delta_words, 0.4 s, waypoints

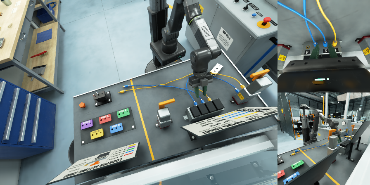R 242 716 319, 12 84 -53, 97 0 23, 31. Base. Camera 789, -15 88 45, 99 17 0

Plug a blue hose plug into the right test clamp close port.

R left 82 up 31 away 42 cw 19 B500500500
